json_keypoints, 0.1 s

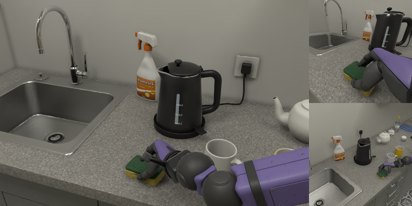R 550 -94 26, 62 -6 -79, 16 -97 20, 44, tips 17 13 123, 21 70 123, 4 74 123, -13 68 120, -27 68 107. Base. Camera 342 447 541, 27 -83 -48, -95 -31 0
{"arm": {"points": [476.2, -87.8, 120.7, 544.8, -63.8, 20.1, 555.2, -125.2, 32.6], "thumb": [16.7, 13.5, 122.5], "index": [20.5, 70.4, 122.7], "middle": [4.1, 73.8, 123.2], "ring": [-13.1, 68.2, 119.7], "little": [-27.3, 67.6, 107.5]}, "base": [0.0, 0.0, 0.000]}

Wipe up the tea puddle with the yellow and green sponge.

{"arm": {"points": [502.5, -98.6, 118.9, 572.1, -81.6, 19.7, 580.1, -127.9, 29.0], "thumb": [14.9, 18.0, 122.1], "index": [20.3, 69.7, 122.6], "middle": [4.3, 70.6, 122.5], "ring": [-12.8, 65.4, 119.1], "little": [-27.1, 67.3, 107.4]}, "base": [0.0, -0.1, 0.000]}
